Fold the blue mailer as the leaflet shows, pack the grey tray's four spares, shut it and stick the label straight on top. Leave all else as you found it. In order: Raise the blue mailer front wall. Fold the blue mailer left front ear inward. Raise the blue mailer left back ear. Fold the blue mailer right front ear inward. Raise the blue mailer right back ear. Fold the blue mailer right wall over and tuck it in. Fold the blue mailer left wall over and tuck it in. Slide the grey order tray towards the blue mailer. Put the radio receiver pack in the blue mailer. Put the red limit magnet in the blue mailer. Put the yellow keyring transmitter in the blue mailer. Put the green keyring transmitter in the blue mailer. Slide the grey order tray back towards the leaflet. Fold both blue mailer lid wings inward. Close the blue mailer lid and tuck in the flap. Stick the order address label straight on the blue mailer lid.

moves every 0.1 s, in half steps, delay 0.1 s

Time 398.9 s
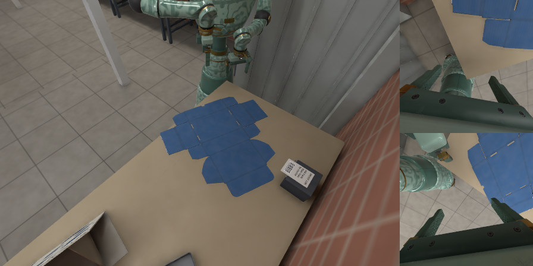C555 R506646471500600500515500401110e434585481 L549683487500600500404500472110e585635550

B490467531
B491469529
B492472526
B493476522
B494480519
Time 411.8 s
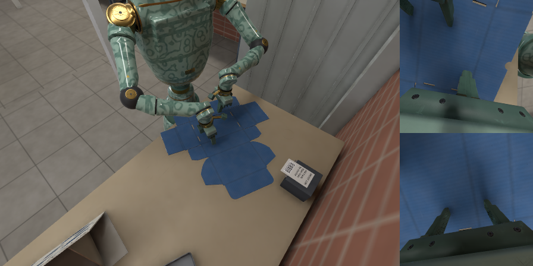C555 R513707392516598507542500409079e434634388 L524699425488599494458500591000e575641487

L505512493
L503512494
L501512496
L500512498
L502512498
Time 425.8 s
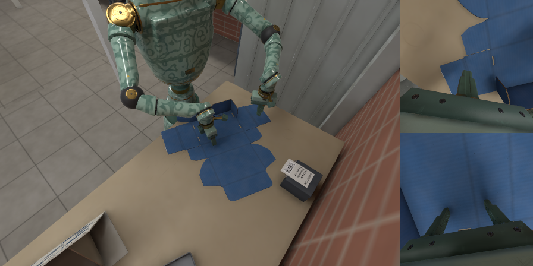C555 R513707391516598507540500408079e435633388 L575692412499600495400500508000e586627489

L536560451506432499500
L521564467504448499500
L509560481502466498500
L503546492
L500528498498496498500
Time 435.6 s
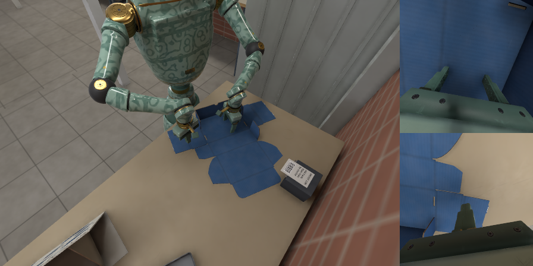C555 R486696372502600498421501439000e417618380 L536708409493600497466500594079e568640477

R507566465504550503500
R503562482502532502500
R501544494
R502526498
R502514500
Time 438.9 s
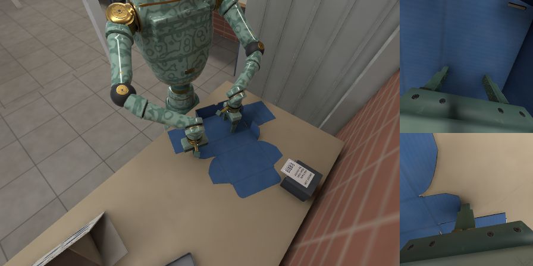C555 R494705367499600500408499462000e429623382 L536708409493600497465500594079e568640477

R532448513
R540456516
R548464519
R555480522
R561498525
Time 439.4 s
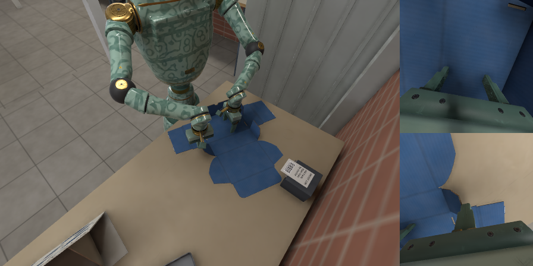C555 R501694370499600500408499462000e433618380 L536708409493600497465501594079e568640477

R563518526
R557522523
R551530522
R548536519
R540544516
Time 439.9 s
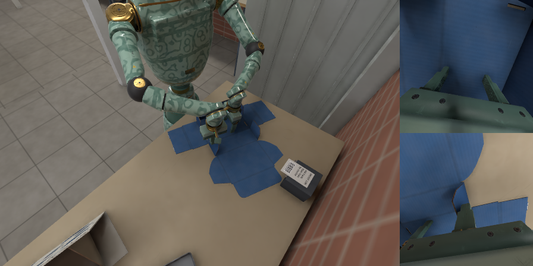C555 R517698377499600500408500462000e450622387 L536708409493600497465500594079e568640477

R530550513
R517538507
R508522501
R500510498
R500508498
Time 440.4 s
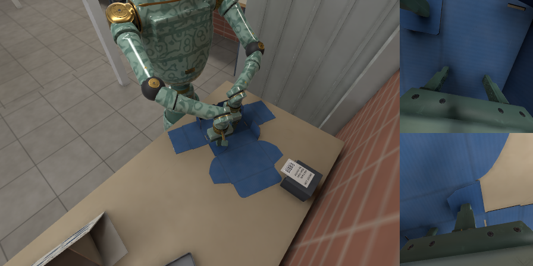C555 R522706379500600500408500462000e456626392 L536708409493600497465500594079e568640477

hold
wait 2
R492508499 L486514502
R482508497 L478514501
R474508498 L469514502
R470508498 L467514501
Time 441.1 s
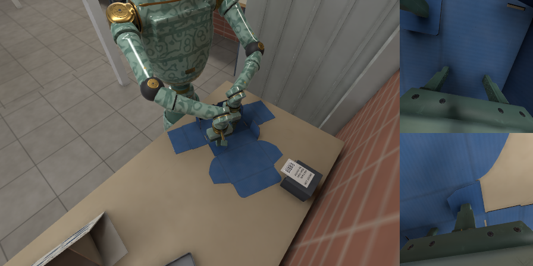C555 R522706379500600500408500462000e454626391 L535708409493600497465500594079e568640476

R470508500 L467514501
R472508498 L469514501
R470508498 L470514500
R472508498 L471514502
R478508499 L477514503
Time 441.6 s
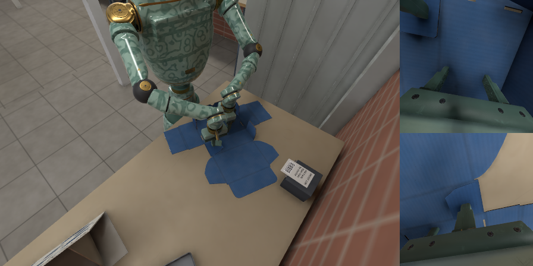C555 R515706379501600500408501462000e447626387 L528708409493600497465500594079e565641474

R488508498
hold
hold
R490506499 L488514502
R484506500 L484514502
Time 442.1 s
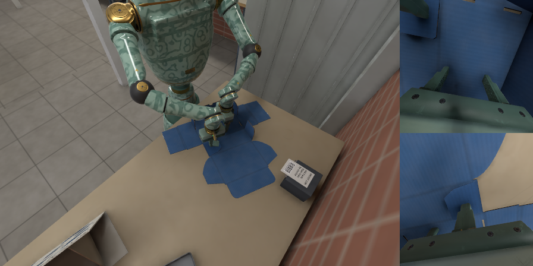C555 R514706379501600500408501462000e446626387 L527708409493600497466500594079e564641474

R480506499 L479514503
R480502499 L480514501
R487478494 L484514502
R496448489504498503500
R494430483508498503500 L491514503
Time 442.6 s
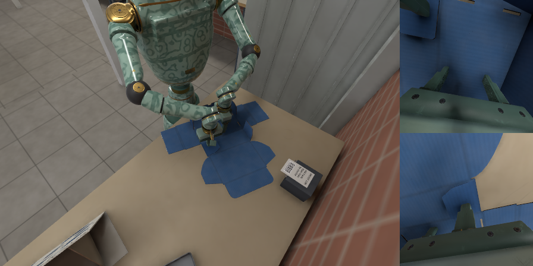C555 R510703378500600500408500462000e442624385 L524708409493600497465500594079e563641473

R485432480512500504515
R475440478515500506500e487460480
R473450480515500506525
R478484487511500506500
R484520496508500503503
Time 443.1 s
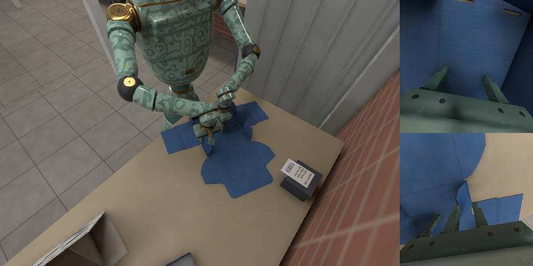C555 R506689374496599510408501461031e439616381 L524708409493600497465500594079e563642473

R491548505504500503500
R495556505500500502466
R497540504
R498516502
R498504500500500498500
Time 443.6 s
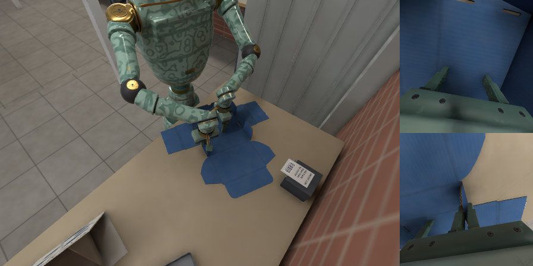C555 R504698375494599513408500461002e440621383 L524708409493600497465501594079e563642473

R500502500498500498500
R497498506483500493500
R494494511466500487500
R492492515458500482500
R491492517460500482500
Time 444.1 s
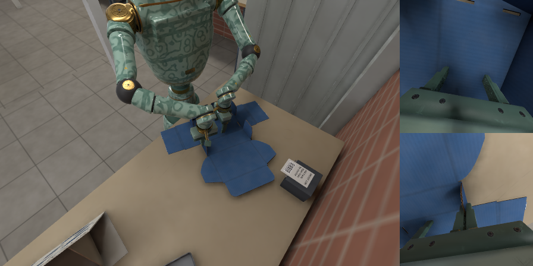C555 R504697376499600500408499461002e435620381 L524708409493600497465501594079e563642473

R491492519460500482500
R493494519460500482500 L495510503
R493494521460498482500 L497492504500496502500
R493496521458498482500 L499470504502490502500
R491498521456500481500 L516446504506472499500
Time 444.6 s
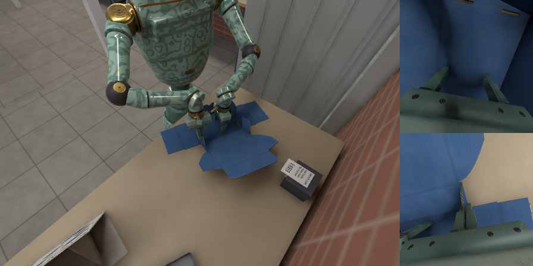C555 R501695380515592464408500461002e427622381 L523707409493600497465500594079e564642474

R493498521458500482500 L529436508511450496494
R496498514473500488500 L537438510513436494500
L541442508515428494492
L544446506517426494500
L548450505517424492492
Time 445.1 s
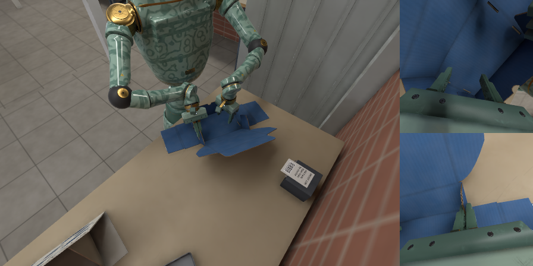C555 R500695384525577442408500461002e426629384 L532691411496600504423494564065e572631472

L553456500517424492500
L556464492517424492492
L559474483517426492500
L560484477517426492485
L559492468515426494500
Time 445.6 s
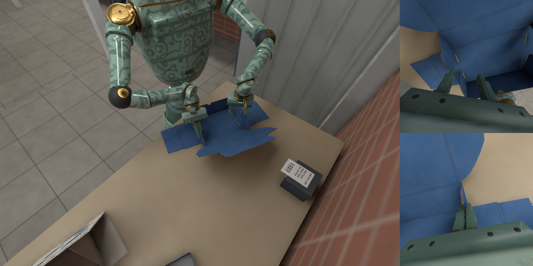C555 R500695384525577442408500461002e426629384 L546682409495598517400495500036e575620467

L553496468513432494500
L534498479509458495500
L511500492
L500500500498498498500
L500500502
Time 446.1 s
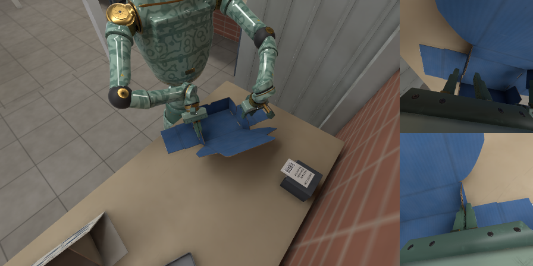C555 R500695384525577442408500461002e426629384 L555681404490597523408500461034e572617463

hold
L498504502
L495524509500502500500
L494546515500502500496
L495554518
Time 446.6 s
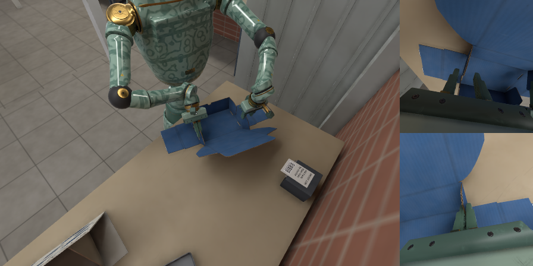C555 R500695384525577442408500461002e426629384 L555685405491597522408500461031e572620464

L496546514500500500470
L497528508
hold
hold
hold
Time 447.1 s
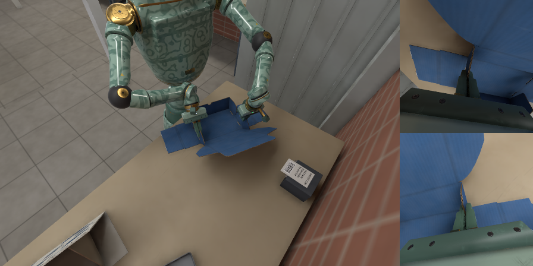C555 R500695384525577442408500461002e426629384 L554692407491597522408500462002e571623465

R500500498498500500500 L500508502
R500500498498500500528
R500502498
hold
R502500500
R499492506
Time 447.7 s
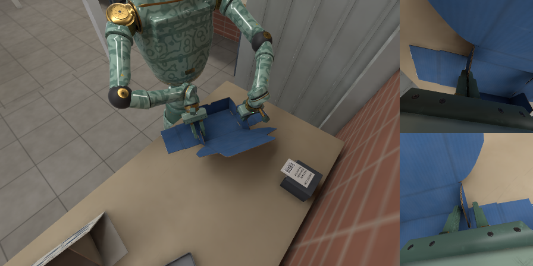C555 R500695384525577441408500461030e426629384 L554692407491597522408500461002e571623465

R486466526502500500500e493490495
R469440548504500501500e483486493 L499508504496500499500
R448440551511500506500e465480491 L496512516479500491500
R429458540519500509488e445474490 L492516527460500484500
R412480523528502512500e421464490 L489522533452500481500
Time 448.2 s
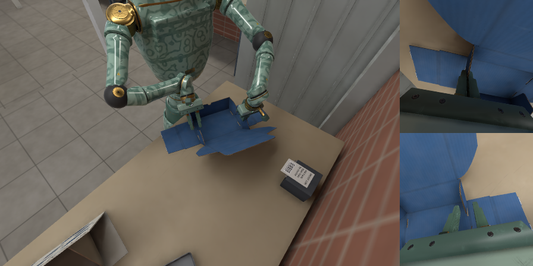C555 R493686392524579444408501460030e422626383 L553692407494598516408501461002e574623468

R402502510534502515482e404458496 L489524535454500481500
R400522495538502516500 L487528532454500481500
R406538482538500516500 L487530532456500481500
R412550469538500516500 L488532528456500481500
R415558461536500515500 L488532525460502484500
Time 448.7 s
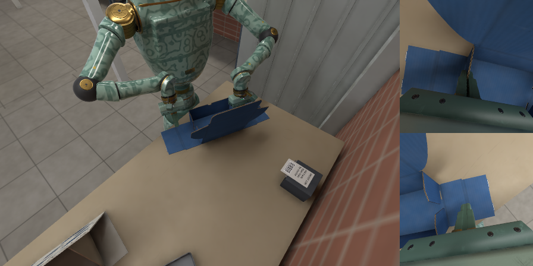C555 R467689392512596473408501461000e393615384 L551696415515592465408500461002e585633494

R421562460534502515500 L491524517475502490500
R430562465530500513500
R451558475523500509500
R472550486513500506500
R488536496
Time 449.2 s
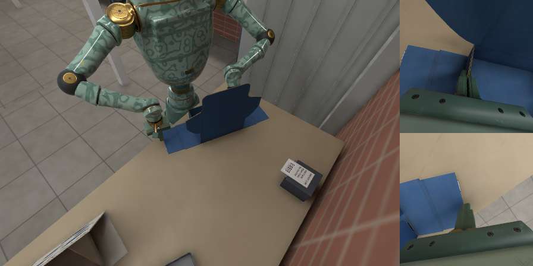C555 R450705384501600499408501462000e387615387 L550698417521584451408501461002e585636499

R496524499
R500512500
R502506500
hold
hold
R502504500
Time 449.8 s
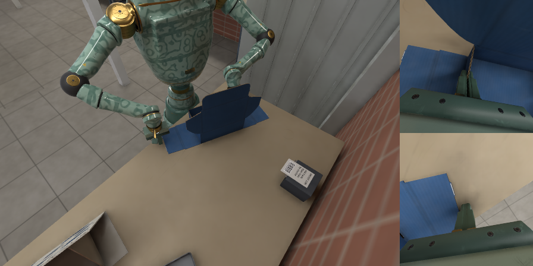C555 R449709383500600500408500461000e387616387 L550698417521584451408500461002e585636498

hold
R504502501
R508502501
R512502502
R514502504
R512502504
R512502504
R512502502
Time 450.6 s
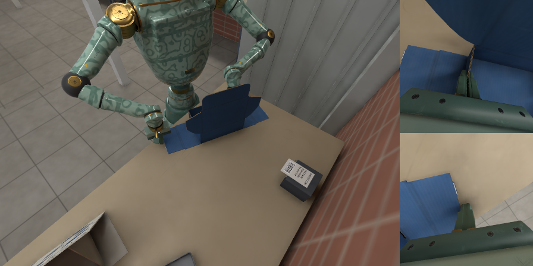C555 R451709384500600500408500461000e389616387 L550698417521584451408501461002e585636499

R512502502
R510502501
R512496502
R514482504
R516464504
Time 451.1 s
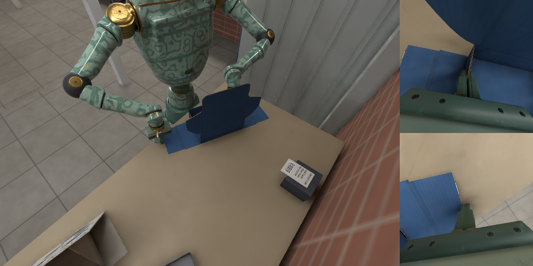C555 R452708384499600500408499461000e390616386 L550698417521584451408501461002e585636499

R521454507
R525454510
R529456510e510482489
R534460513
R538466514
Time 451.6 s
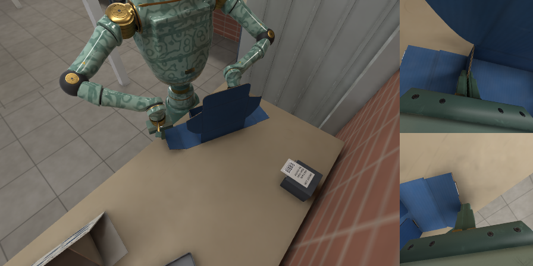C555 R455697386499600500408499461000e391612384 L550698417522584451408501461002e585636499

R542474516
R542484516
R542494514
R536506514
R530516513
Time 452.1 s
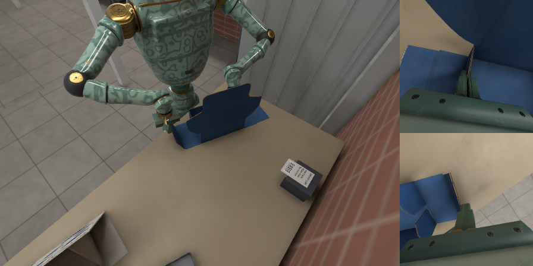C555 R464692389500600500408500461000e398612382 L550698417522584451408501461002e585636499

R527522512
R527520510
R532494513
R536468515503500494500
R532466515512500472500 L496514501
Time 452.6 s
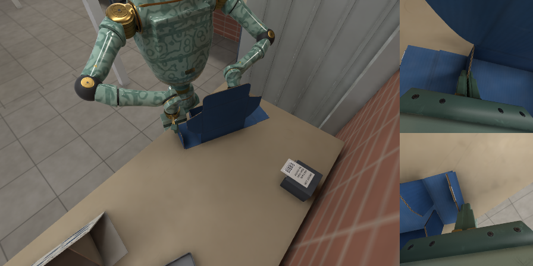C555 R472693392500600500408500461000e405614380 L550698417522584451408501461002e585636499

R525478510522500449540
R519494507523500443540
R521502507518498446540
R525508510513498451534
R527510510513500455540
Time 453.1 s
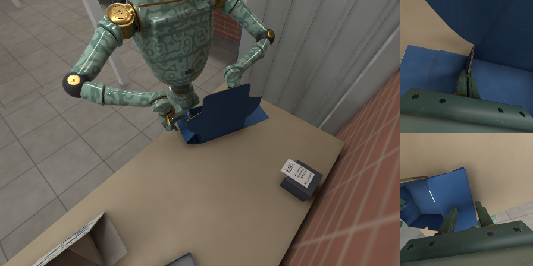C555 R478690395536592515415539464042e390615386 L550698417521584451408501461002e585636499

R534504513508500463517
R544496519502500474491
R551490522496500487500
R551488522490500497479
R549490522487500504500
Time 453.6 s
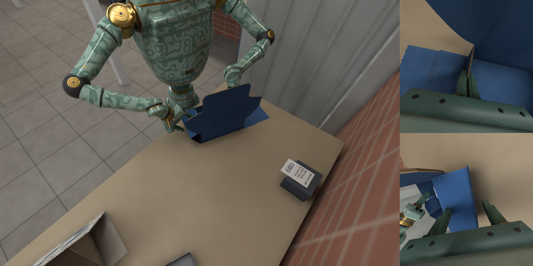C555 R489689400560578518430563465059e389621389 L550698417521584451408501461002e585636499

R546494519486502512500e555516484
R533504511484504526500
R518512505483504536500 L496512501
R508518501482506540500 L496508499504502503500
R502520500484506540495 L498504498507502505500
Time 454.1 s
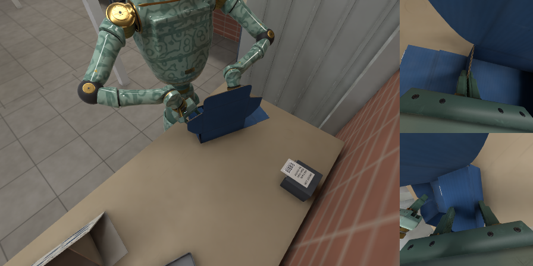C555 R496689403547588507420545460055e402624385 L550698417522584451408501460002e584636499

R496524497484506540500 L499500496507502505500
R493528495482506540493 L499496496508502503500
R487538492484506538500
R481546491483504534482
R479538493462504525500 L500500500500500500500
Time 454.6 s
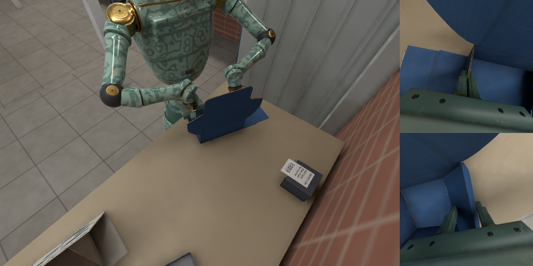C555 R495697402511599490408506461033e425625383 L550697417519587455408500462002e585635497

R477532494441504517490
R479532495450502511490
R480534497473502508500
R482536497489504508500
R482538497495504509490
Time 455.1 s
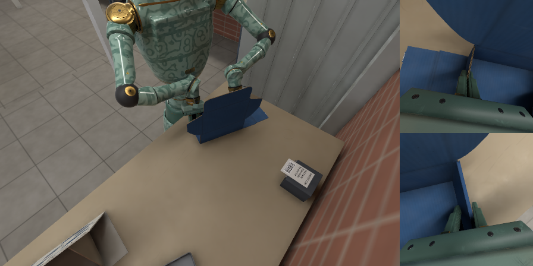C555 R493699401504590458408487463026e433629385 L549697417519587455407500462002e585635497

R484540498497504508490
R486542498499504508500
R488542498
R488540496
R488536496497504508506
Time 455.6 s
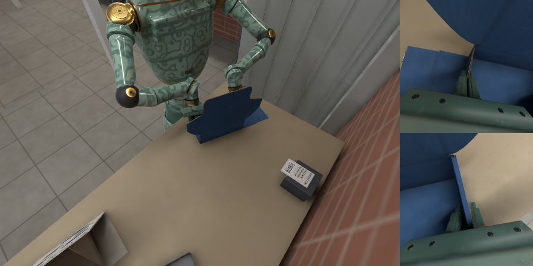C555 R491702401504590457408487463021e432630386 L549697417519587455407500462002e585635497

R486530496497504508510
R485530494497504510503
R485528494
hold
hold
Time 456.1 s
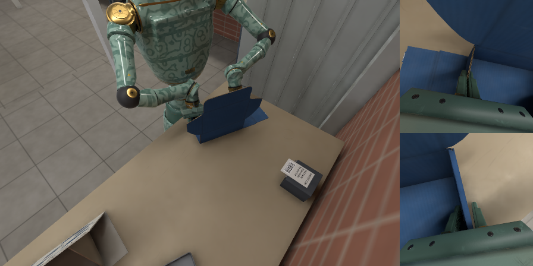C555 R491705401502591458408485463025e432631386 L549697417519587454407500462002e585635497

R487526492
hold
hold
hold
hold
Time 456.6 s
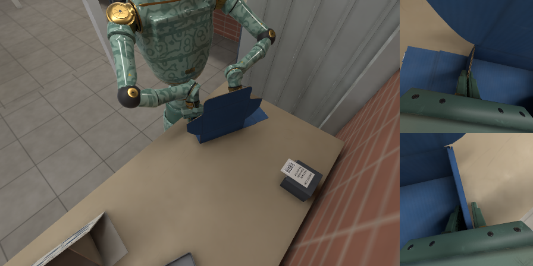C555 R491705401500591459408484464024e433631387 L549697417519587454407500462002e585635497

hold
hold
hold
hold
R493510493e498500500
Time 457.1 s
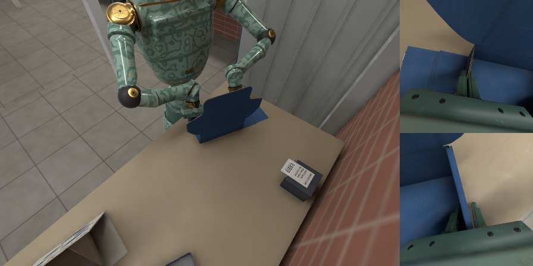C555 R490705401499591459408483464024e433631387 L549697417519587455407500462002e585635497

R495498491494498497504e499494496
R497488491
R499482494494498497505
R497484495
R492494497498500500504 L502500500
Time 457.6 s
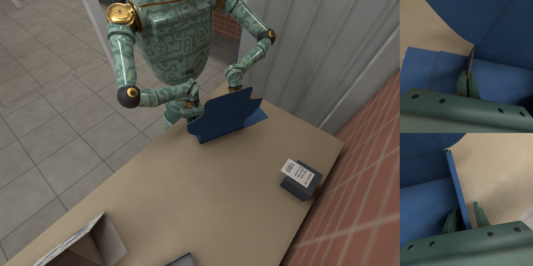C555 R490702400500590457408483464033e433629385 L550697416519587455408500462002e585635497

R487502494
R485506494
R486506496
R490510499
R492514499
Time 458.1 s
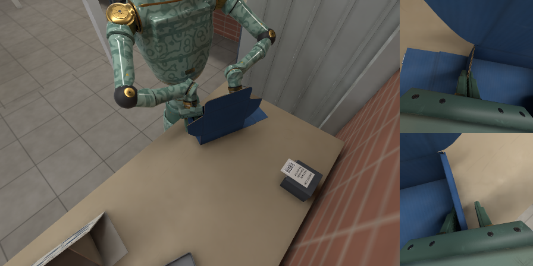C555 R488703399501590456408484464038e431629385 L549697417518587455407500463002e585635497

R492520499500500502496
R492524499
R490530499500500502494
R490530499499502504500
R486530496
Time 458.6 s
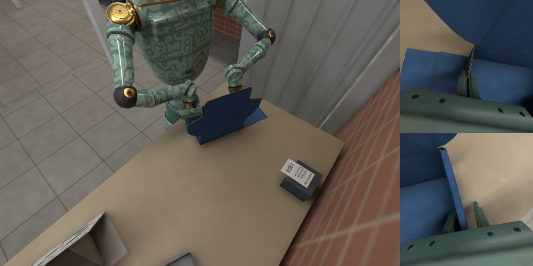C555 R489705399503590457408486463031e430630385 L549697417518587455407500463002e585635497

hold
hold
hold
hold
hold
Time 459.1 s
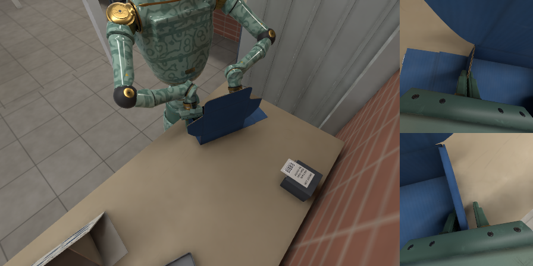C555 R489705399503591459408486463031e430630385 L549697417518587455407500463002e585635497

hold
hold
hold
hold
hold
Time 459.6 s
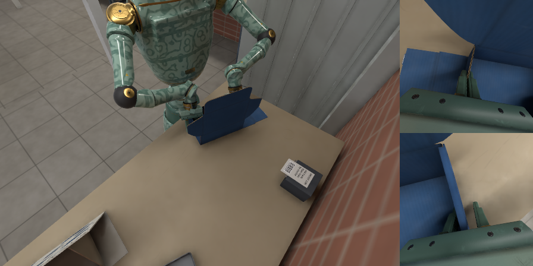C555 R489705399502591459408485463031e430630385 L549697417518587455407500463002e585635497

hold
hold
R495510493493500503500
R499498490493498503500
R506486489494496501500
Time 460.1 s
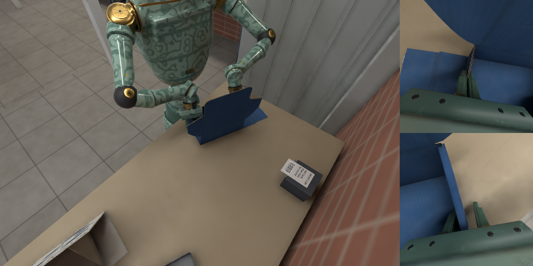C555 R489705399502591459408485463031e430630385 L549697417518587455407500463002e585635497

R509480491494498501495
R510482498496498501500
R510490501498500502490
R502500500
R496508497
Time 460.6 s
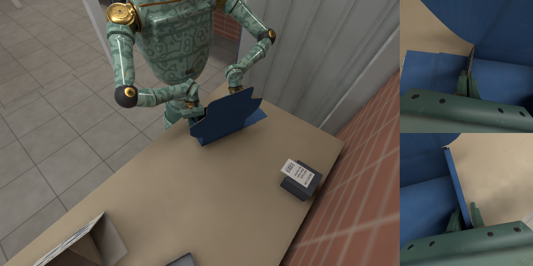C555 R491702398502590457409484461020e432629385 L550697416519587455408500461002e585635497

R494510497
R494508497498500502497
R494514497
R492522497
R492526497
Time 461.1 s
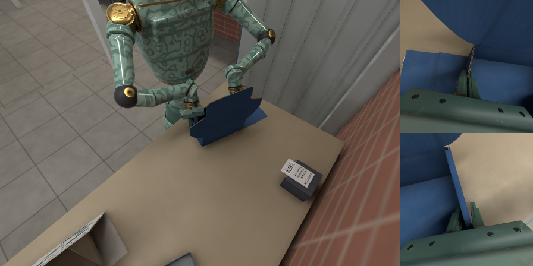C555 R491703398504590457410485460021e431629385 L550697416519587455408501462002e585635497

R490528497
R490524497499504504500
R489524494497504504510e506506503
R487524494497504506503
R489524494
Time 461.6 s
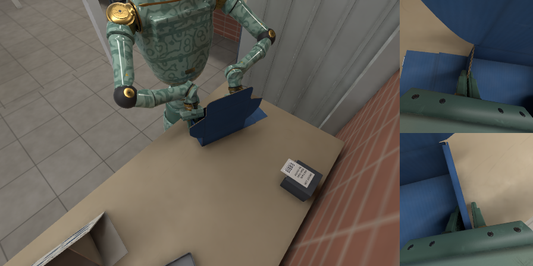C555 R490705398504591458410485460031e431630385 L550697417519587455408500462002e585635497

hold
hold
hold
hold
hold
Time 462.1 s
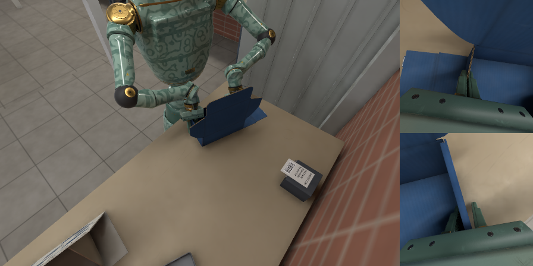C555 R490705398503591458410484460025e431630385 L550697417519587454408500462002e585635497

R489522494496502501515
hold
R491524495
R493522493
R504502486496496497500
